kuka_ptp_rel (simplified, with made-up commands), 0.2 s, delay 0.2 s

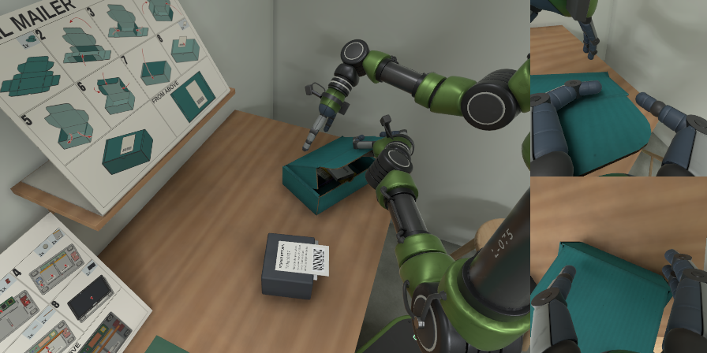R joints -7 29 62 51 -95 68, 640 -39 116, 16 25 -95, 45 -88 -16, 124, tips 0 -71 145, 12 70 147, -12 70 146. L joints -36 -7 96 68 -30 41, 512 -120 151, 83 -37 -41, -33 -93 16, 42, tips 0 30 130, 12 -29 131, -12 -29 131. Torso joints 667. Camera 62 541 740, 59 -41 -70, -58 -82 -1

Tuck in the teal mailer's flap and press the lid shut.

R: PTP_REL {A1 0.05, A2 0.02, A3 -0.15, A4 -0.01, A5 0.04, A6 -0.12}
R: GRIP(124.2)
L: GRIP(42.0)
L: SET_middle({middle_x 0.0, middle_y -0.6, middle_z -1.0})
